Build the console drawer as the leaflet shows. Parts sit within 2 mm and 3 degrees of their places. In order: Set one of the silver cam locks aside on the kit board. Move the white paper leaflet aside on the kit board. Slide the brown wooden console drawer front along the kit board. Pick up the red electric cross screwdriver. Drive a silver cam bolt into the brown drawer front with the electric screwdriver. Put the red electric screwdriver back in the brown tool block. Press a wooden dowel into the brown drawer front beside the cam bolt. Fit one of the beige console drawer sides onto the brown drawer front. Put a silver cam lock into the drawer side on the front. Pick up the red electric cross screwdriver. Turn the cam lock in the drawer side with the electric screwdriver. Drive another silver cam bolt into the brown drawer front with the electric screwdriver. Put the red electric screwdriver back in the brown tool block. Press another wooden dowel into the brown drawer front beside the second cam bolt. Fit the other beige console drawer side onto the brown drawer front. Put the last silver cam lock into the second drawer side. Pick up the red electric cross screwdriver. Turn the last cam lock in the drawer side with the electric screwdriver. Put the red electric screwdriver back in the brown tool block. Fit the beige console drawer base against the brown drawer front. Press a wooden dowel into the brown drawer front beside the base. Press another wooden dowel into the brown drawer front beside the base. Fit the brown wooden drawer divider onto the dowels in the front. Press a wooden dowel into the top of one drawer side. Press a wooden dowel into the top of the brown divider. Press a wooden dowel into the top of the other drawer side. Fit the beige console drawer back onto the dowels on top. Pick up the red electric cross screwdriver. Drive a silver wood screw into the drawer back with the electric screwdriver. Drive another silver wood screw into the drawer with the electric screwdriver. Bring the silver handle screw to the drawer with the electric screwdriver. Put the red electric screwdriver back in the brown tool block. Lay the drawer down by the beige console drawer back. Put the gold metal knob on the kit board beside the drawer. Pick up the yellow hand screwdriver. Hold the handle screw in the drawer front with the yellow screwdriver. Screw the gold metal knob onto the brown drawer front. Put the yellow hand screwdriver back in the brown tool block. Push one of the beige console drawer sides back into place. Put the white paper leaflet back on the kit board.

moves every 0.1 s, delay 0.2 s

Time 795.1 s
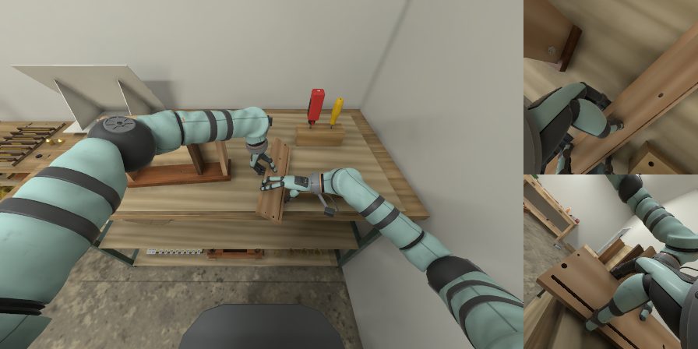C549 R508620335441580510421440514081t513491604i518587605m503587606e596606271 L506620358570570487569429491008t513472604i518452605m506451605e441551310 E500542

Rt500494497i500506497m500506497
Ri500505497
Ri500504498m500503499
hold
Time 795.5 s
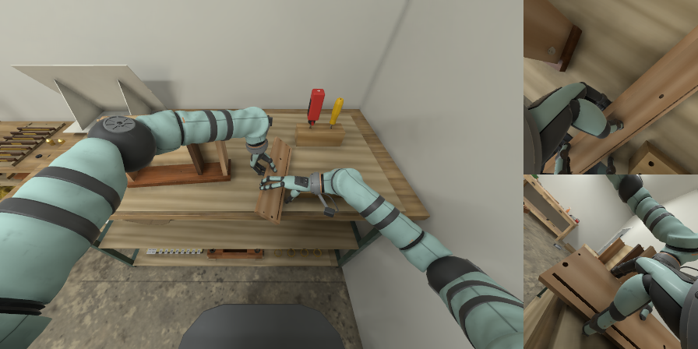C549 R508620335441580510421440514081t513486602i518590604m503593603e596606271 L506620358570570487569429491008t513472604i518452605m506451605e441551310 E500542

Ri500503498
Ri500503498
Ri500503498
hold
Lt506464480
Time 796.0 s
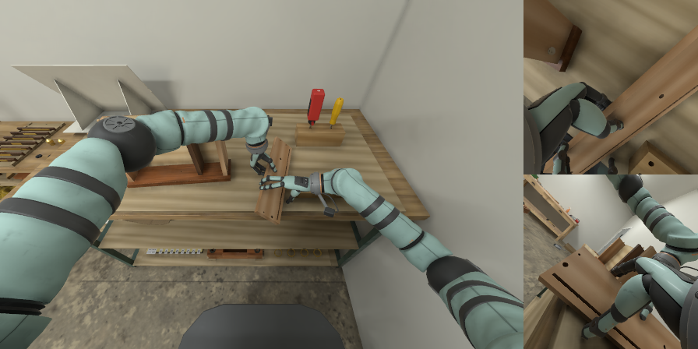C549 R508620335441580510421440514081t513485601i518591604m503595603e596606271 L506620358570570487569429491008t513472604i518452605m506451605e441551310 E500542

hold
R500496498
R506488497
R512478497500500499500
R512470499499498496500
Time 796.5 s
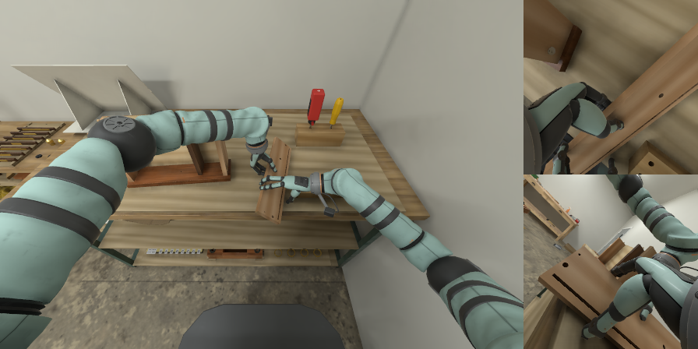C549 R508620335441580510421440514081t513485601i518590604m503595603e596606271 L506620358570570487569429491008t513472604i518452605m506451605e441551310 E500542

R506467502497495493500
R497469508495493489500
R491472512495493486500
R492471515495496484500
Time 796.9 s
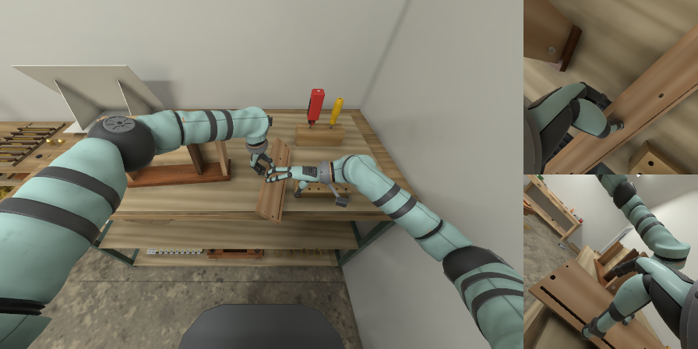C549 R513609335446584506417445513081t513485601i518591604m503595603e601597276 L506620358570570487569429491008t513472604i518452605m506451605e440551311 E500542

R498468517496499483500 L498495499
R505463519497502484500 L499484498
R510460520498505484500 L500473498
R514457519499508485500i500503498 L500466498
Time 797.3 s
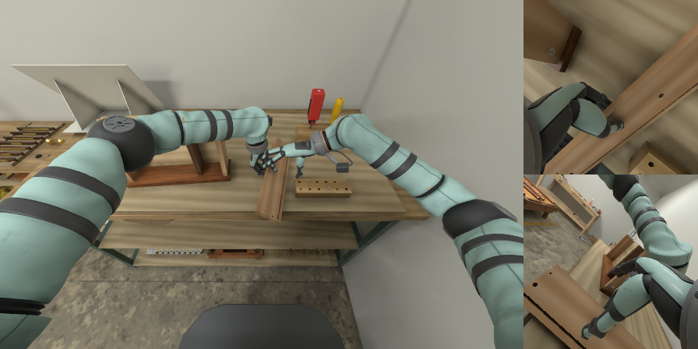C549 R512597341467594496406467510081t513485601i518591604m503595603e598579292 L506619358570570487569429491008t513472604i518452605m506451605e441551310 E500542

R517456518500510487500i500503498 L498464498
R518455516501511490500i500503498 L499469498
R518455513501511492500 L499476499t507464479
R518457511501511493500 L499486499
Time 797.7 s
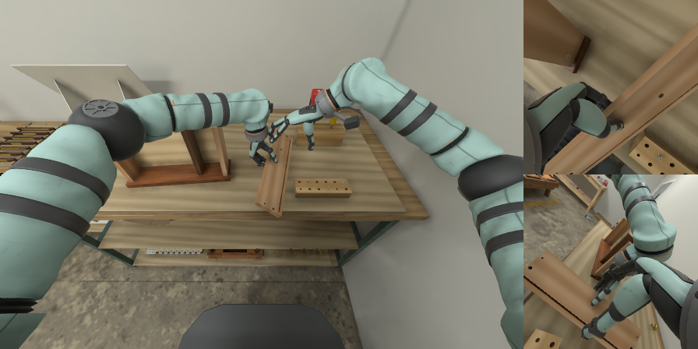C549 R519577351489599497403490524081t513485601i518591604m504595603e595554299 L506605358570570487569429490008t513472604i518452605m506451605e439541310 E500542

R516460510502510494500
R512469507502508496500
R508479503501506497500
R504488501
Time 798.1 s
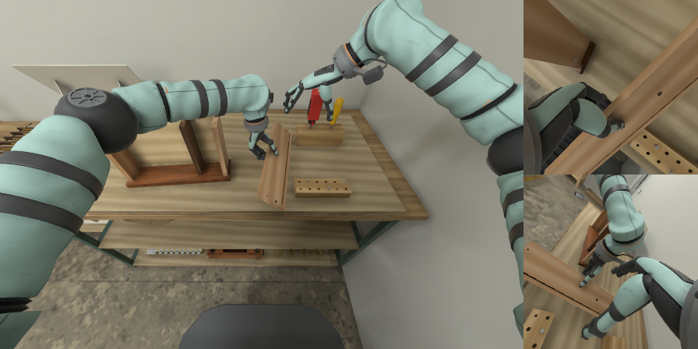C549 R527560357499600499408499538081t513485601i518590604m504595603e595542299 L506601358570570487569429491008t515472604i518452605m506451605e439540310 E500542

L499497498
R498498498501500500500
hold
hold
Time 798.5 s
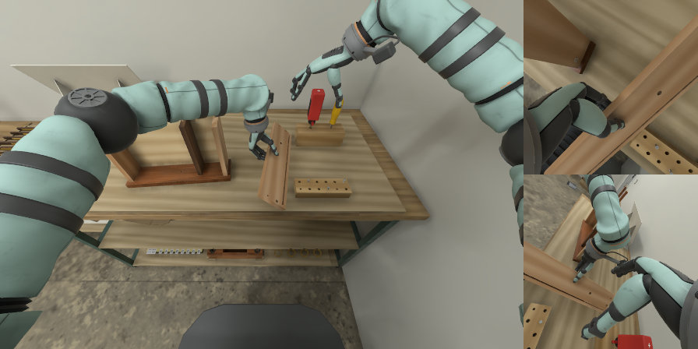C549 R529556358500600500409501542081t513485601i518590604m504595603e595540299 L506601358570570487569429491008t515472604i518452605m506451605e439540310 E500542

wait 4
Ri500503498
Ri500503498
Ri500503498 Lt504464479
hold
L496490500501501501500
L490475501503503504500
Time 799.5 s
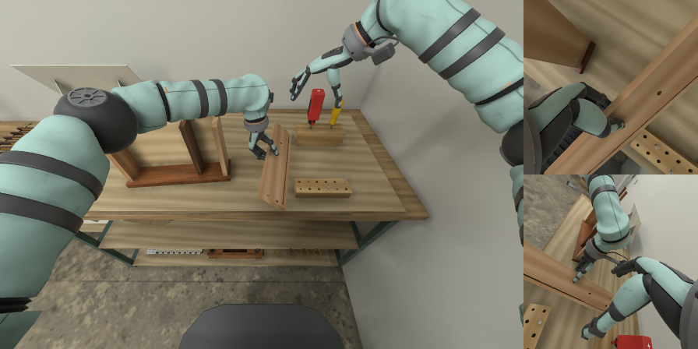C549 R529556358500600500409500542081t513485601i517590604m504595603e595540299 L506601358570570487569429491008t515472604i518452605m506451605e438540310 E500542

L483463503505505508500
L477459505508507512500
L474457506509508513500
L473456506509509514500
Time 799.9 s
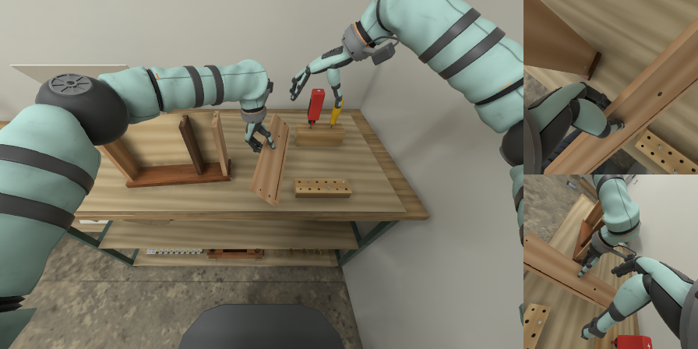C549 R529556358500600500409500542081t513485601i517590604m504595603e595540299 L501590359563577487575436483008t514472604i518452605m506451605e437530308 E500542

L473458506509509514500
L474460507509509514500
L475463507510509514500
L476465507510508514500
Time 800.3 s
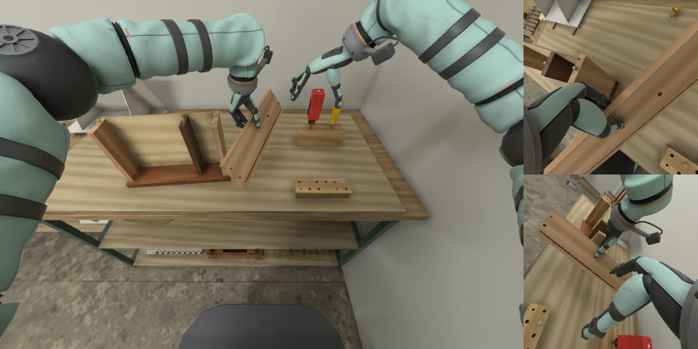C549 R529556358500600500409500542081t513485601i517590604m504595603e595540299 L490575362547588491582453467008t514472604i518452605m506451605e436522305 E500542

L477469506510508514500
L478472507510508514500
L479475507510509514500
Ri500503498 L480478507511509513500e494491495
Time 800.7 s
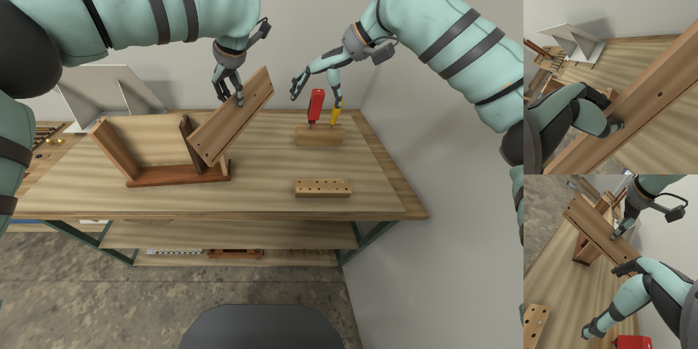C549 R529556358500600500409500542081t513485601i517591604m504595603e595540299 L479561366526597500584477451008t514472604i518452605m506451605e434513301 E500542

L482480507511508513500
L482481506511508513500
L485482506511508512500
L486483505511508512500
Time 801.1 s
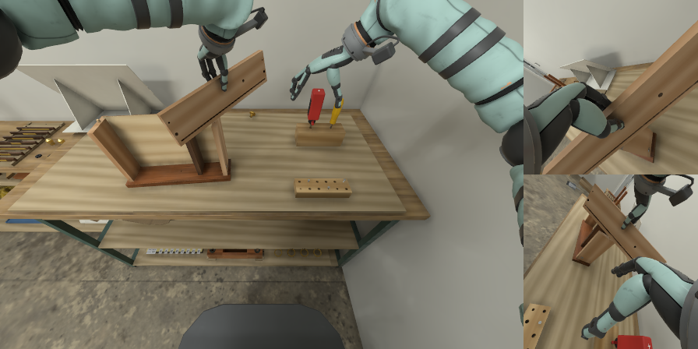C549 R529556358500600500409500542081t513485601i517591604m504595603e595540299 L470551371507599514579503439008t514472604i518452605m506451605e430509298 E500542

L487483504512508513500
L489484504512508512500
L491484503512508511500
L493485502513508511500
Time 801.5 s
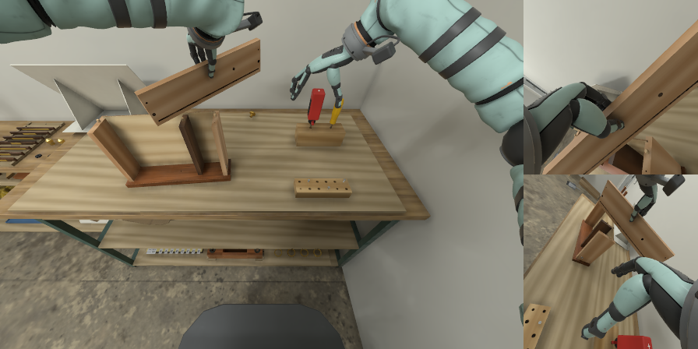C549 R529556358500600500409500542081t513485601i517590604m504595603e595540299 L464544374490595531567529432008t514472604i518452605m506451605e425507296 E500542

L494486501513508511500
L495487499513508511500
L496488497514507511500
L497489496514507510500
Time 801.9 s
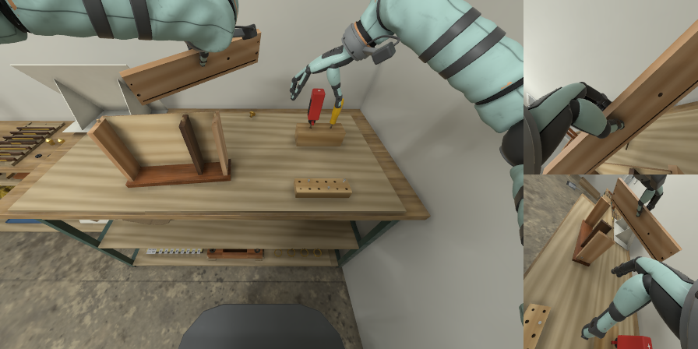C549 R529556358500600500409500542081t513485601i517590604m504595603e595540299 L460538377480584550552552432008t514473604i518452605m506451605e420506294 E500542

L499490495514507510500
L500492493515507509500
L501494490515507509500
L502497488515507508500e495503500
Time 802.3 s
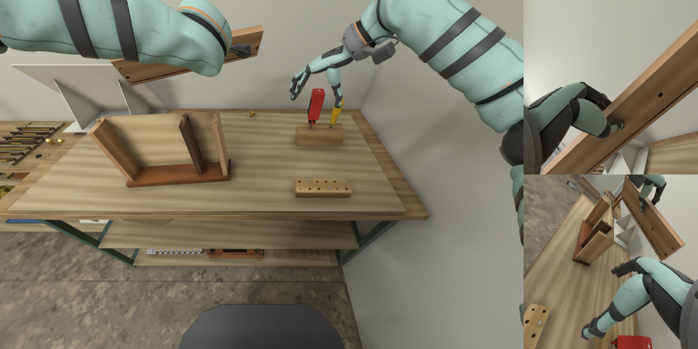C549 R529556358500600500409500542081t513485601i517591604m504595603e595540299 L459534376474568568535573441008t514473604i518452605m506451605e416506293 E500542

L503502487516507508500
L503509485516507507500e492518508
L503516482516506507500e487532513
L503521480517506506500e487543516
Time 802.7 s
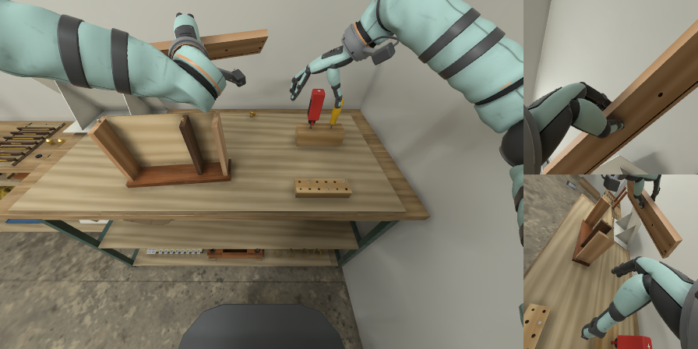C549 R529556358500600500409500542081t513485601i517591603m504595603e595540299 L460533372476543587516590460008t514473604i518452605m506451605e411510293 E500542

L503526478517506505500e486548515
L504530476517506505500e488553513
L504533475518506505500e491559511
L504535475518506504500e491560506
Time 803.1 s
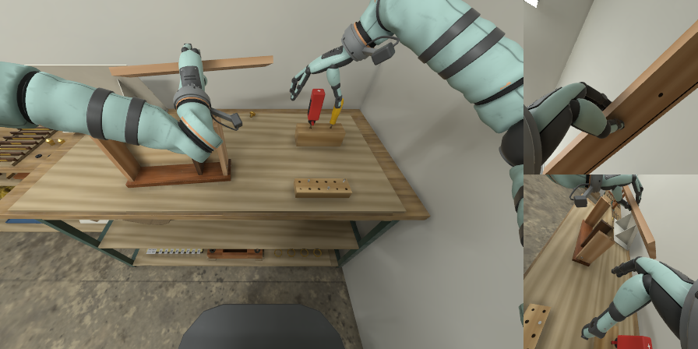C549 R529556358500600500409500542081t513485601i517591603m504595603e595540299 L462543363482519597505598482008t514473604i518452605m506451605e405530299 E500542

L503533477515505504500e495552502
Ri500503498 L502525483511503503500e498538500
L501516490507502502500e498524499
L501506495e501510500
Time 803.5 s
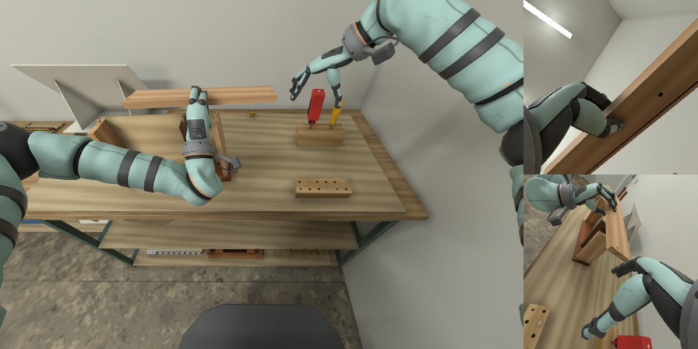C549 R529556358500600500409500542081t513485601i517591603m504595603e595540299 L464555354489496599499600504008t514473604i518452605m506451605e402548300 E500542

hold
R500499498
hold
R500495498 L500495499e495513495
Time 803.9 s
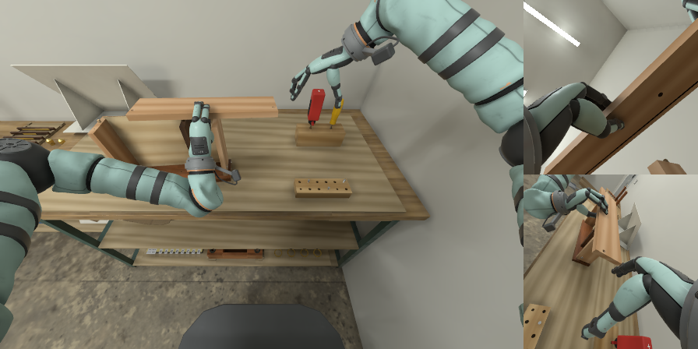C549 R529556358500600500409500542081t513485601i517591603m504595603e595540299 L464560352491490599498600510008t514473604i518452605m506451605e402554300 E500542

R500487497e496492500 L500487498e486535482
R499479496e494485498 L500479497501500500500e486547471
R499474496501500500500e493481498 L499474497e494549465
R500476498e492482499 L499475497e504548463
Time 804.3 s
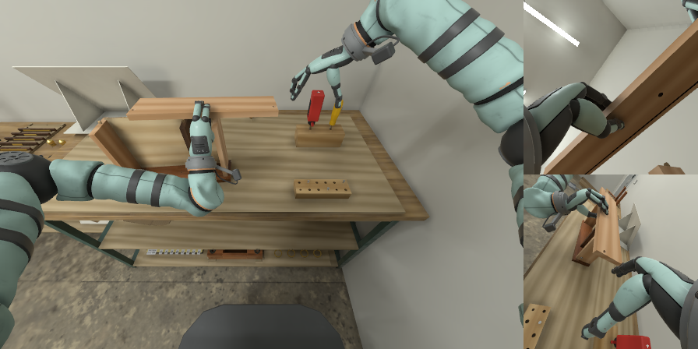C549 R529555359500600500409500542081t513485601i517591603m504595603e594539299 L465559353491491599498600509008t514473604i518452605m506451605e397569294 E500542

R500482500e492484499 L499481499e514545462
R501490501499500500500e493490500 L499489501e522544463
R501498501 L499498501e522539470
Le513523485
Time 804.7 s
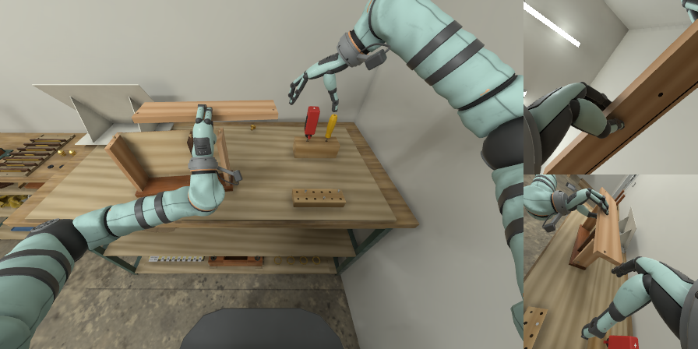C547 R529556363500600501409500542081t513485601i517591603m504595603e593542303 L465559357491490599498600510008t514473604i518452605m506451605e400593287 E500542

hold
hold
hold
B499502500
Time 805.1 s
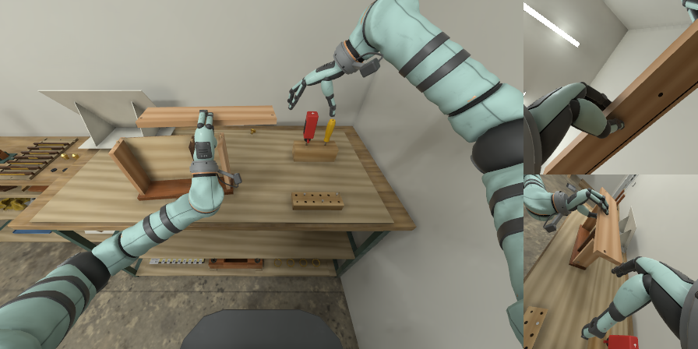C546 R529558365500600500409500542081t513485601i517591603m504595603e592543304 L464562359491490599498600510008t514473604i518452605m506451605e405606280 E500542

Li497524487m498514493 B496511500
B491525499
Lm500512494 B486538499
Lm503507497 B483547499
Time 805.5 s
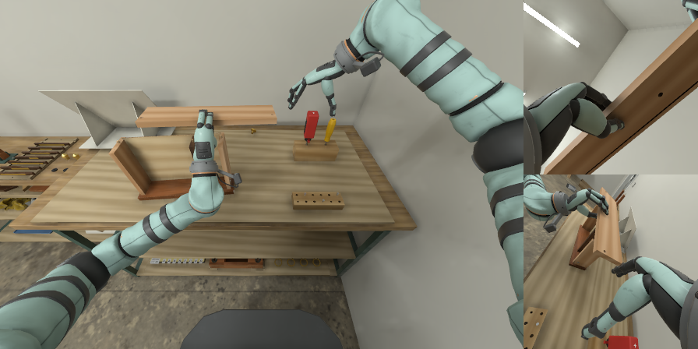C546 R529558364500600500409500542081t513485601i517591603m504595603e590543303 L464561358491490599497599510008t514473604i518452605m504451605e403606279 E500542

B481552499
Lt502463479m501509496 B481552499
B483547499
B486539499
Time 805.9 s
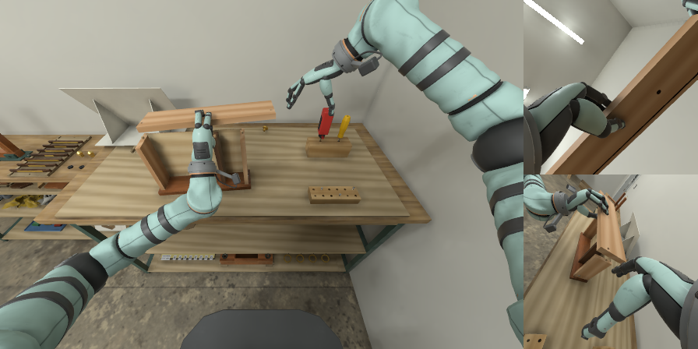C546 R529557364501600500409501542081t513485601i517592603m504595603e590543303 L464561358491490599498599510008t515473604i519452605m502451605e403606279 E500542

B490527500
B495512500
Lm502511494
L506497500
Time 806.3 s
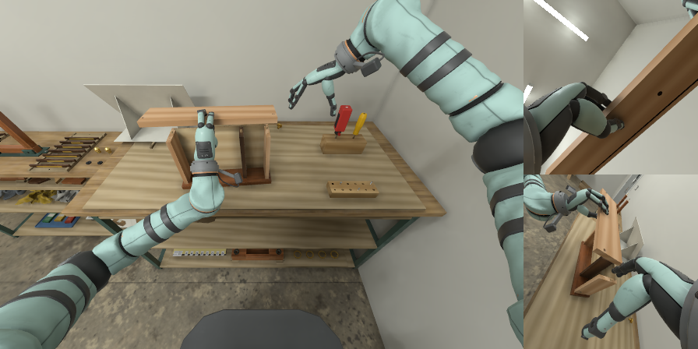C546 R530557365501600500409501542081t513485601i517592603m504595603e594543305 L465561359491490599498599510008t514472604i519452605m502451606e408606281 E500542

hold
hold
hold
hold
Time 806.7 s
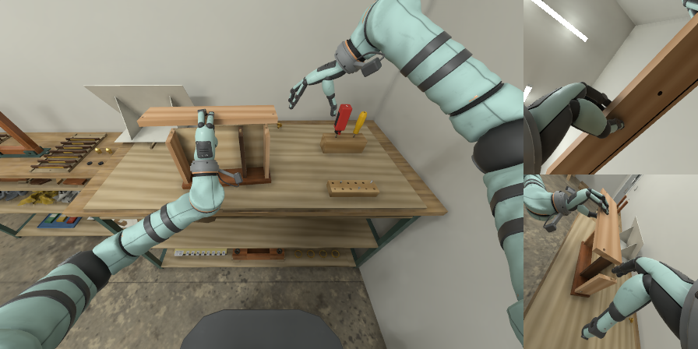C546 R529558364500600500409500542081t513485601i517592603m504595603e590543304 L464561359491490599497599510008t514472604i519452605m502451605e404606279 E500542

hold
hold
hold
Ri500501499 Lt503464480m502512494
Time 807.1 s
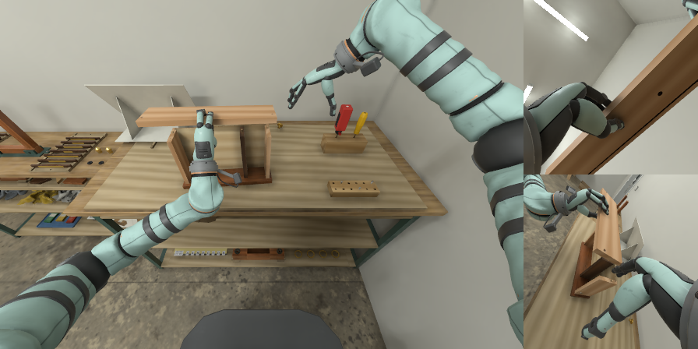C546 R529557364501600500409501542081t513485601i517592603m504595603e592543304 L464561359491490599498599510008t514472604i519452605m502451605e406606280 E500542

Rt509506502i501504498m500501499
Rt535527502i502512493m500509498
Rt550554490i504521487m500520494
Rt541575472i504524482m500529487 Lm500514493
